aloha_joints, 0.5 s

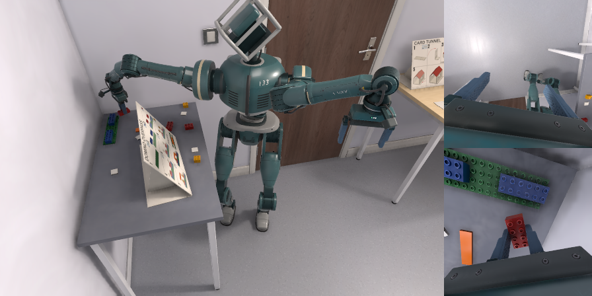R joints -39 113 -94 70 53 58 92, -33 -739 63, 0 0 -100, -64 -77 0, 30. L joints 110 -20 72 86 71 115 107, 424 391 377, 0 0 -100, 0 -100 0, 110. Torso joints 367. Base. Camera 1144 105 947, -72 -16 -67, -20 98 -3
[1.926, -0.351, 1.256, 1.495, 1.238, 2.013, 1.869, 1.00, -0.682, 1.965, -1.638, 1.229, 0.929, 1.005, 1.609, 0.28, 0.367, 0.000, 0.000, 0.000]

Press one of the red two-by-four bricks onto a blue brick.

[1.926, -0.352, 1.256, 1.495, 1.239, 2.012, 1.869, 1.00, -0.600, 1.880, -1.562, 0.925, 0.694, 1.068, 1.030, 0.00, 0.367, 0.000, 0.000, 0.000]
